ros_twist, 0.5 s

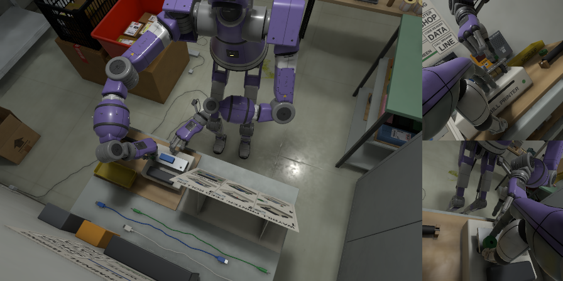R 527 -241 109, 0 1 -100, -76 65 0, 12, tips 15 28 124, 15 66 126, 6 45 62, -10 43 55. L 446 -152 52, 45 -26 -85, -73 44 -52, 60, tips 15 -9 124, 24 -85 126, 6 -85 125, -10 -40 66. Base. Camera 887 151 1086, -43 -15 -89, -22 97 -6

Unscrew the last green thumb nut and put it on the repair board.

right_twist: {linear: {x: 0.000, y: -0.001, z: -0.001}, angular: {x: -0.01, y: 0.00, z: -1.55}}
right_gripper: {position: 0.018}
right_thumb: {thumb_x: 0.001, thumb_y: -0.012, thumb_z: 0.001}
right_index: {index_x: -0.001, index_y: 0.016, index_z: -0.001}
right_middle: {middle_x: 0.000, middle_y: 0.000, middle_z: 0.000}
right_ring: {ring_x: 0.000, ring_y: 0.000, ring_z: 0.000}
left_twist: {linear: {x: 0.000, y: 0.000, z: 0.000}, angular: {x: 0.00, y: 0.00, z: 0.00}}
left_gripper: {position: 0.046}
left_thumb: {thumb_x: 0.000, thumb_y: 0.000, thumb_z: 0.000}
left_index: {index_x: 0.000, index_y: 0.000, index_z: 0.000}
left_middle: {middle_x: 0.000, middle_y: 0.000, middle_z: 0.000}
left_ring: {ring_x: 0.000, ring_y: 0.000, ring_z: 0.000}
cmd_vel: {linear: {x: 0.000, y: 0.000}, angular: {z: 0.000}}
